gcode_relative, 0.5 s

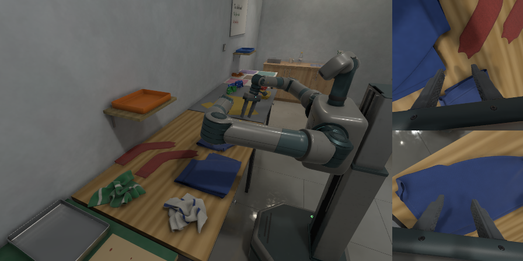R 482 -347 882, 18 15 -97, 60 77 23, 60. L 619 47 870, 34 -2 -94, 89 -32 33, 60. Base. Camera 275 998 1479, 36 -80 -48, -92 -40 -1

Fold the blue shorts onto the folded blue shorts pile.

T1 G91 G1 X0.2 Y0.9 Z0.2
T2 G91 G1 X0.2 Y0.8 Z-0.2
M100 (base) 44.2 104.6 -1.8
